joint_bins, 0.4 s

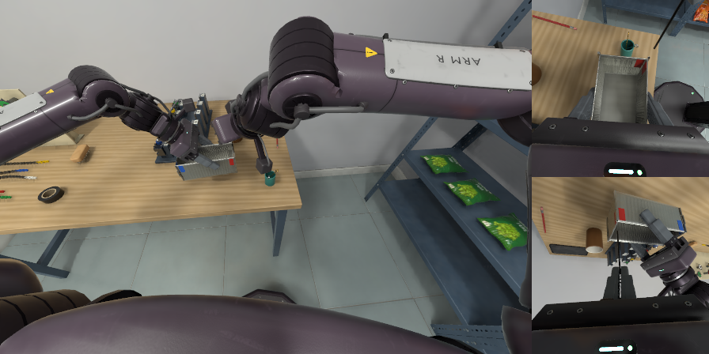R joints 114 16 -88 110 -61 -18 146, 486 142 271, 59 51 -63, -65 76 1, 2. L joints 104 72 -96 108 -61 26 -116, 501 215 157, 19 -58 -79, -95 -32 0, 70. Torso joints 655. Base. Head 7 51. Camera 131 11 540, 62 7 -78, 12 -99 0

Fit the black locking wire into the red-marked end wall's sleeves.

124 128 125 131 131 121 128 0 128 128 128 128 128 128 128 138 128 128 128 128 128 128
